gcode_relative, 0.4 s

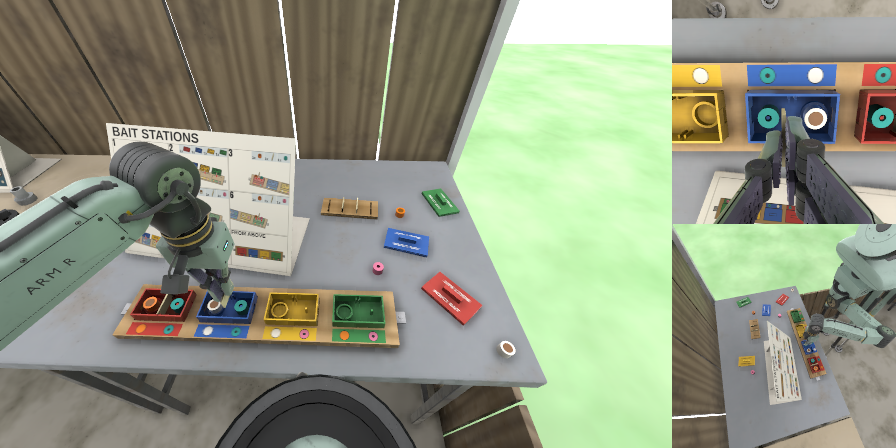R 525 145 93, 0 -1 -100, 22 98 -1, 2. Base. Camera 235 -14 523, 69 -12 -72, -17 -98 0

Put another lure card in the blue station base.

G91 G1 X-1.5 Y3.9 Z-15.5 A0.1 B-0.2 C0.1 S0.3
